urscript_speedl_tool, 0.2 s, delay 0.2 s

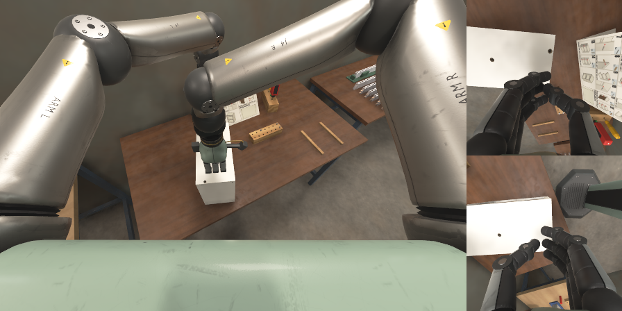R -58 504 279, -1 100 0, 10 1 -99, 2, tips 0 -16 145, 23 4 147, 0 4 146, -23 4 147. L -85 505 539, -1 100 0, -11 0 99, 0, tips 0 6 144, 23 2 144, 0 -6 147, -23 2 144. Base. Head 0 57. Camera 855, 0 84 54, 100 0 0

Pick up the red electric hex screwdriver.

speedl(in_tool([-0.002, -0.001, 0.001, 0.00, 0.00, 0.00]), a=5) # right
rq_move(255) # right
set_thumb([0.000, 0.013, 0.000]) # right
set_index([0.000, 0.000, 0.000]) # right
set_middle([0.000, 0.000, 0.000]) # right
set_ring([0.000, 0.000, 0.000]) # right
speedl(in_tool([0.000, 0.000, 0.000, 0.00, 0.00, 0.00]), a=5) # left
rq_move(255) # left
set_thumb([0.000, 0.000, 0.000]) # left
set_index([0.000, 0.000, 0.000]) # left
set_middle([0.000, 0.000, 0.005]) # left
set_ring([0.000, 0.000, 0.000]) # left
set_base([0.000, 0.000, 0.00])
set_head([0.00, 0.00])
